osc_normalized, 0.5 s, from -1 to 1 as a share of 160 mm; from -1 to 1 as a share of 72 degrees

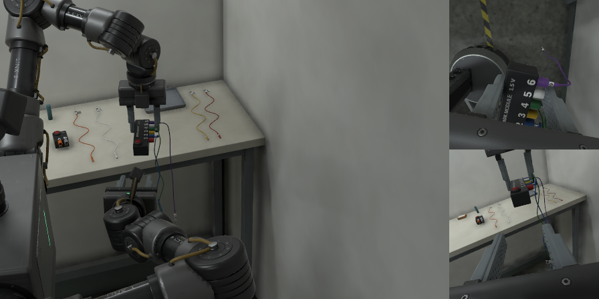R 325 236 201, 17 97 -17, 99 -17 -1, 49. L 362 441 217, -1 -1 -100, 99 -12 -1, 48. Camera 299 -1111 1175, 14 82 -55, 99 -17 -1

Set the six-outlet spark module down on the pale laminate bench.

[-0.005, -0.006, 0.001, 0.000, 0.000, 0.000, 0.12, -0.017, 0.502, 0.567, -0.059, -0.116, 0.366, 0.30]
